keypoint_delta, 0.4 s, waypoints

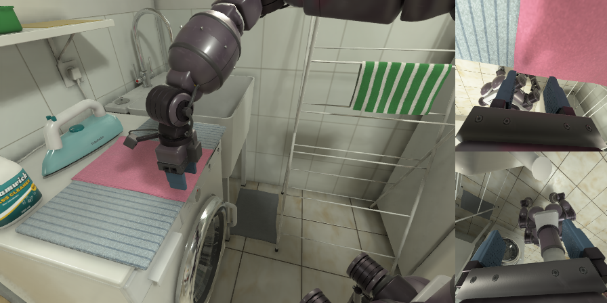R 804 191 415, 0 100 0, 49 0 -87, 94. L -111 343 390, 0 100 0, 27 0 96, 47. Camera 1260, -1 58 82, 100 2 0

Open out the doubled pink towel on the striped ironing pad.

R500500500 L490538500
